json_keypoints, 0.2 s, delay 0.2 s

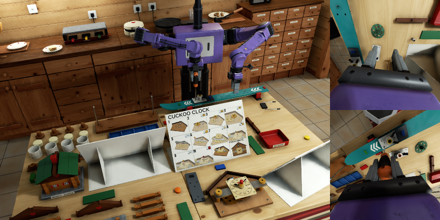R 401 -76 237, -2 3 -100, 9 100 3, 33. L 527 139 211, -1 0 -100, 100 0 -1, 42. Base. Camera 1932 -328 1078, -82 2 -57, 7 100 -6
{"right": {"points": [403.2, -78.9, 357.3, 398.6, -101.8, 236.7, 403.4, -49.2, 238.1]}, "left": {"points": [527.4, 139.3, 330.6, 557.8, 139.3, 210.4, 495.5, 139.5, 210.8]}, "base": [0.0, 0.0, 0.000]}

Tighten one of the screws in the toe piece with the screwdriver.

{"right": {"points": [402.7, -79.6, 355.5, 399.8, -86.5, 235.3, 401.0, -66.1, 235.8]}, "left": {"points": [527.2, 139.3, 330.6, 557.6, 139.3, 210.4, 495.4, 139.5, 210.8]}}
